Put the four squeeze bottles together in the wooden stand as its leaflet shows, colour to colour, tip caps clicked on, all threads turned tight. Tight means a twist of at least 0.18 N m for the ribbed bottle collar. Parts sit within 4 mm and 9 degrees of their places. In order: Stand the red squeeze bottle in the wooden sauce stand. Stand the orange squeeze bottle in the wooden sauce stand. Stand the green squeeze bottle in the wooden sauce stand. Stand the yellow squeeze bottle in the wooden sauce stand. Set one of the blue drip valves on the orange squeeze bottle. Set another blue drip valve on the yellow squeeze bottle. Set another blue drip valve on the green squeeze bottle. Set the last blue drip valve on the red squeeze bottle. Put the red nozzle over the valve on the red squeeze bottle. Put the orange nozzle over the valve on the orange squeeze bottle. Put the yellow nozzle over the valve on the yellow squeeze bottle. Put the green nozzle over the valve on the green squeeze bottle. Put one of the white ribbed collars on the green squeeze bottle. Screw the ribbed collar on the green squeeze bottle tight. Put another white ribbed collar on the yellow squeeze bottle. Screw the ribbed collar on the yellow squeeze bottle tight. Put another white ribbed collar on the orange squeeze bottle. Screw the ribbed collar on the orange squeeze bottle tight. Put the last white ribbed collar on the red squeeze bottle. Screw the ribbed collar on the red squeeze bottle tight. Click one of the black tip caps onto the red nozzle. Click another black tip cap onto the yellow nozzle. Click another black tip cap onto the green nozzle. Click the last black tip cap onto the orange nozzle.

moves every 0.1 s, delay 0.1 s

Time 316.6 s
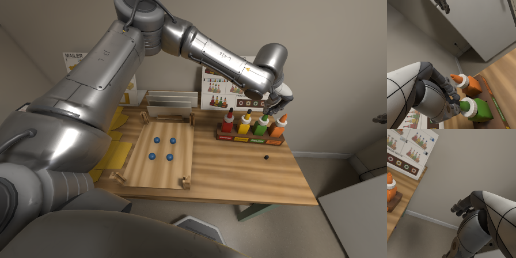C549 R641576306500600500534500594103t509490633i525612635m506613635r489613631e645527196 L577593350497598519401499490005t516462635i527441636m506440635r489454560e466521346

Lt499486495i497510496m500504498
Lt500482494i497512496m500506498
Lt501476491i496515494m500508496
L498501499t501475491m500509496
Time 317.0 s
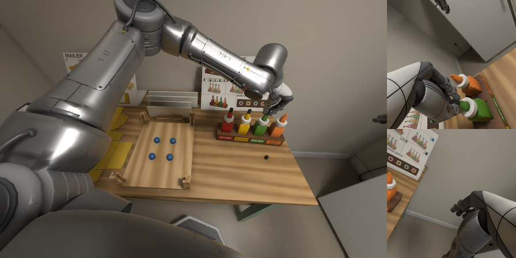C549 R641576306500600500534500594103t509490633i525612635m506613635r489613631e645527196 L577593351497598519401499490004t517461634i527441636m507441635r489454560e466521346

L498503499t500475490i495516493
L499504500t500476490
L499505500t500476490i496516493
L498506499t500476490m499508496
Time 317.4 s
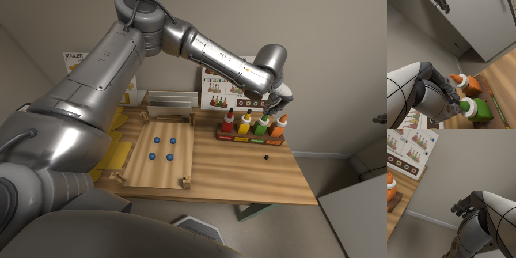C549 R641576306500600500534500594103t509490633i525612635m506613635r489613631e645527196 L577594351498598519401499490004t517461634i526440636m507441635r489454560e467522346

L498506499t500475490
L498506499t500475491
Lt500475491i496515494
Lt500475491
Lt500475490
Lt500475490
Lt500481494i496511496m499506498
L498502499t500494498i499504498m500502499
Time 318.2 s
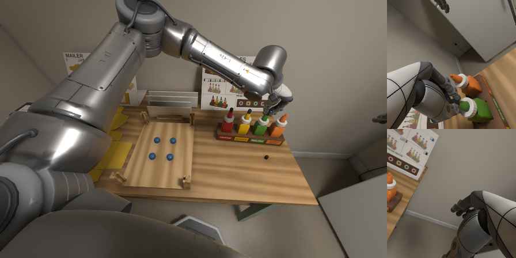C549 R641576306500600500534500594103t509490633i525612635m506613635r489613631e645527196 L577594351498598519401500490004t517461634i527442636m507441634r489454560e467522346

L498500499t500501500i500500499m501500500
L498500499i500499500m501499500
L498500499t500501500m500499500
Li500499500m500499500
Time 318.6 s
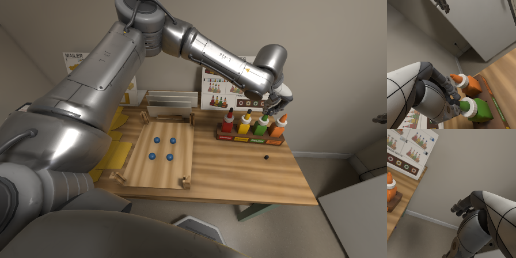C549 R641576306500600500534500594103t509490633i525612635m506613635r489613631e645527196 L577594351497598519401499490008t516464635i527440636m507440635r489454560e466522346

Lt500502500i500498500m500497500
Lt499506499i501491500m500492500r500501503
Lt499508499i499486499m500487500r500502506
Lt499509500i498487499m499486501r500502508
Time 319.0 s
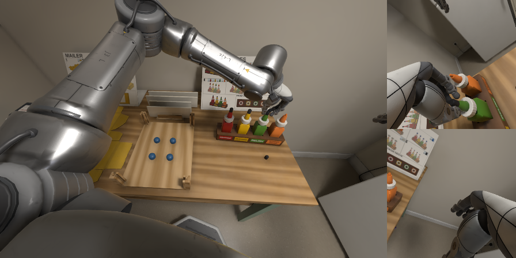C549 R641576306500600500534500594103t509490633i525612635m506613635r489613631e645527196 L576594350497598519401499490021t515469634i527431636m507432634r489455563e466522346

Lm500492500r500502507
L499494498i499498500m500498500r500501505
L499486496e502489496
L500487492499501499500
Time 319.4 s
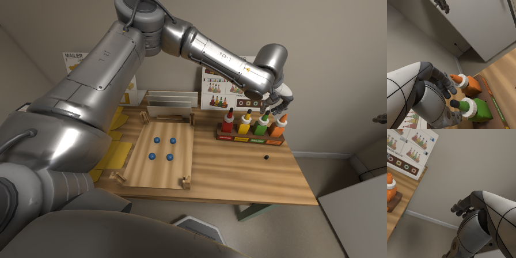C549 R641576305500600500534500594103t509490633i525612635m506613635r489613631e645527195 L577591349497598519401499490034t514475634i525424635m507425635r489457571e466520345

L500498485499502500500r500500501
L501515478497504500500t500499500
L503527472495506500500
L504535469494508500500
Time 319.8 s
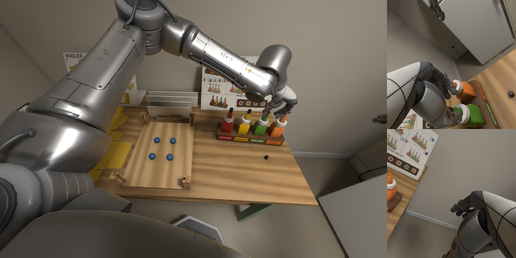C549 R641576306500600500534500594103t509490633i525612635m506613635r489613631e645527196 L578596342498599515400499495034t514474634i525424635m507425635r489457571e468523346

L504537467493509500500e512526504
L504538467493510500500e513528503
L503539468493510500500e514530502
L502539472494508500500e511531502
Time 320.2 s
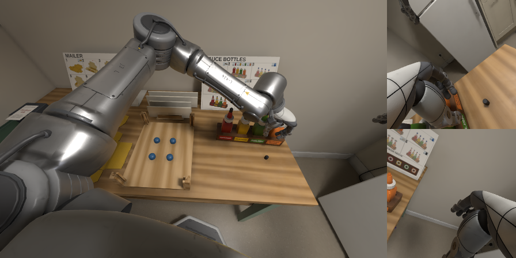C549 R641576306500600500534500594103t509490633i525612635m506613635r489613631e645527196 L580613328499600506400498509033t514474634i525424635m507425635r489457571e473534347

L502535478495506499500e510528501
L501529485496504499500
L500522492
L499514497
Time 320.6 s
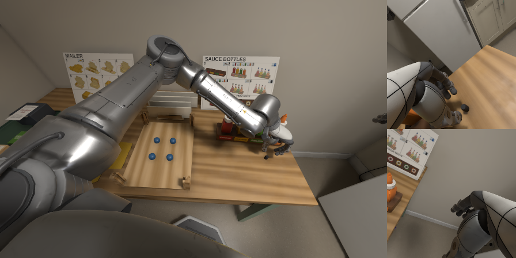C549 R641576306500600500534500594103t509490633i525612635m506613635r489613631e645527196 L581626321499600500401499515033t514474634i525424635m507425635r489457571e476544348

L498506499
hold
hold
hold
L500506498500501500500t501496500i500503500m500502501
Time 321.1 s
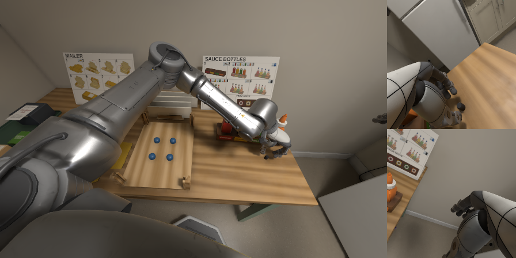C549 R641576306500600500534500594103t509490633i525612635m506613635r489613631e645527196 L581627321500600500401500515033t515474634i525424635m507425635r489457571e476546348

L500513498t501494500i500504500m500504501
L499514498500500500500i500504500m500505500
L499511500t501495500i500505500m500506500
L498506500t501496500i500504500m500506500
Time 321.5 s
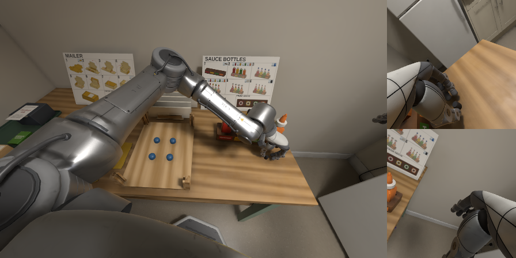C549 R641576306500600500534500594103t509490633i525612635m506613635r489613631e645527196 L581633321499600500401499516022t516468634i525429635m507430635r489457571e476551348

Lt501496500i500505500m500505500
Lt501496500i500505500m500506500
L499499499t501496500i500505500m500506500
Lt501496500i500505500m500506500
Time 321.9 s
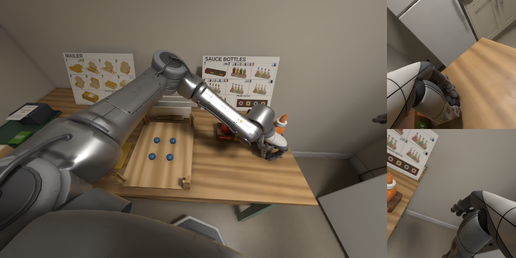C549 R641576306500600500534500594103t509490633i525612635m506613635r489613631e645527196 L581633321500600500401500516010t516463634i526435635m507437636r489457571e476551348

Lt500498500i500505500m500506500
Lt500498499i500501499m500502499
Lt501491497i499503498m500503497r500499498
Lt502485495i499504498m499505497r500500497
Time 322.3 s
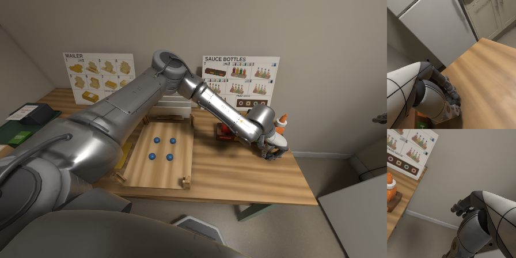C549 R641576306500600500534500594103t509490633i525612635m506613635r489613631e645527196 L581633321500600500401500516008t516462634i526437635m507440635r489457571e476551348

Lt501485495i499506498m499506497r500500497
Lt501486496r500500497
Lt501488496i498509497r500500497
Lt500489496m500502499r500500497
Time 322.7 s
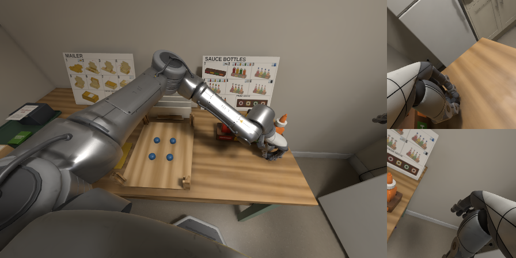C549 R641576306500600500534500594103t509490633i525612635m506613635r489613631e645527196 L581633321500600500401500516003t517459634i526436636m506443634r489456567e476551348

Lt500489496i498510496r500500497
L499497499t500489496r500499497
L499485501t500489497i498510497r500499497
L501471503500499500500t500491497i498509497m501500500r500499497
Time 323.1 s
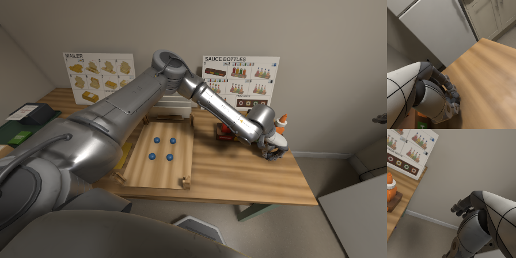C549 R641576306500600500534500594103t509490633i525612635m506613635r489613631e645527196 L581630321500600500401500516004t517459634i527436635m506443634r489456562e476550348

L504457510500498500500t500492498i498508498r500499498
L507451516500496500500t500492498m500499501e504457494
L510449523500495500500t500492497r500498499
L512450526500494500500t500491497m500501500
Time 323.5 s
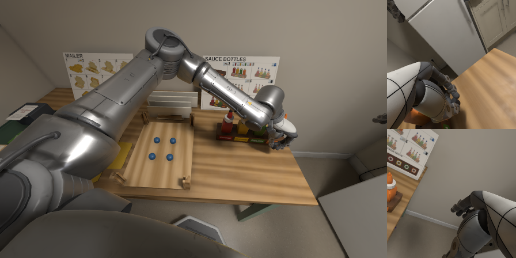C549 R641576306500600500534500594103t509490633i525612635m506613635r489613631e645527196 L584612328500600500401500511004t517459634i527436636m506442635r489454561e477533346

L514451528500494500500t500492497i497509497
L514453530500494500500t500493498
L514455530500495500500t500492498
L513458528501495500500t500490497i498510497
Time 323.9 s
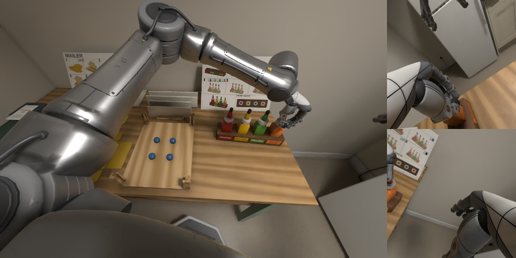C549 R641576306500600500534500594103t509490633i525612635m506613635r489613631e645527196 L591593340500600499400500503004t517460634i526436636m507443634r489453560e479524343

L511469524t500488496e512493493
L508483519501498500500t500488495i498511496
L504499511t500488496
L501510505t500488496m500501499
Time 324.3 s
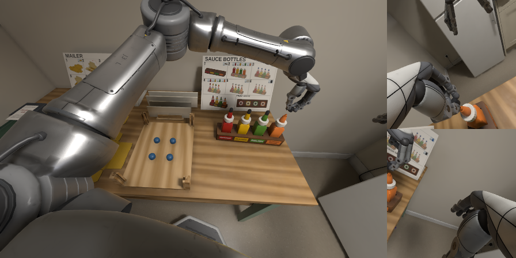C549 R641576306500600500534500594103t509490633i525612635m506613635r489613631e645527196 L595586348499600500400499499004t517459634i526436636m507443635r489453560e482523341

L499510501t500488496
L498504500500499499500t500488496
Lt500488496m500501500
Lt500488496
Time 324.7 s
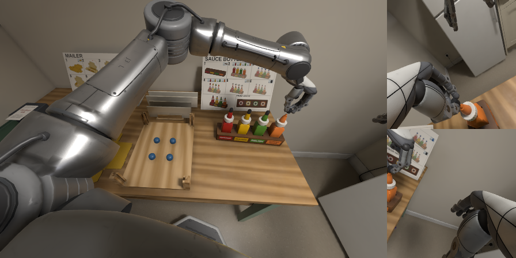C549 R641576305500600500534500594103t509490633i525612635m506613635r489613631e645527196 L595589349500600500400500498004t517460634i526436636m507443634r489453560e482525342

Lt500488496
L498501499t499493498i498509497m500499501
L497504499t499493498
L497507499t499492498
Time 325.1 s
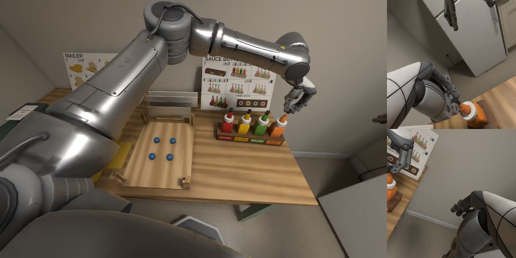C549 R641576306500600500534500594103t509490633i525612635m506613635r489613631e645527196 L595589349500600500400500498005t517460634i526436636m506442635r489453560e482525342

L498508499t499492497
L499508498t499492497
L498507499t499492497
L498503499t499492498
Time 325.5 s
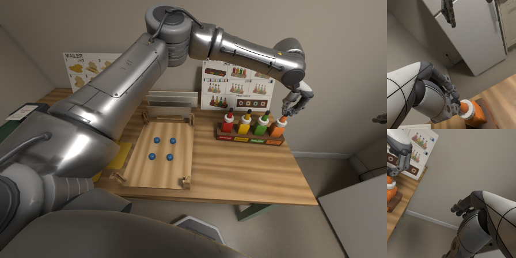C549 R641576306500600500534500594103t509490633i525612635m506613635r489613631e645527196 L595593348500600500400500498004t517460634i526436636m506442635r489453560e482527342

Lt499492498
Lt499490497i498510496
Lt499489496
Lt499485494i497512495m500502499
